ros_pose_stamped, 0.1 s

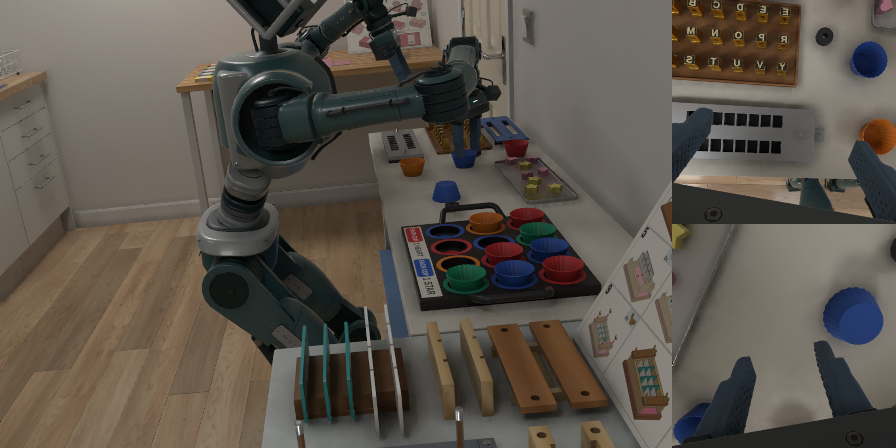R 434 -28 953, 0 1 -100, -70 -71 0, 48. L 336 299 1069, 37 -6 -93, -16 -99 1, 110. Base. Camera 174 -1610 1403, -3 94 -35, 100 -1 -10
right_pose: {position: {x: 0.4338, y: -0.0279, z: 0.9527}, orientation: {x: -0.925, y: 0.381, z: 0.003, w: 0.002}}
right_gripper: {position: 0.0481}
left_pose: {position: {x: 0.3360, y: 0.2993, z: 1.0686}, orientation: {x: 0.978, y: -0.077, z: 0.191, w: 0.018}}
left_gripper: {position: 0.1100}
base: {forward: 0.0000, left: 0.0000, turn_left: 0.000}

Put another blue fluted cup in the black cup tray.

right_pose: {position: {x: 0.4338, y: -0.0279, z: 0.9537}, orientation: {x: -0.925, y: 0.381, z: 0.003, w: 0.002}}
right_gripper: {position: 0.0861}
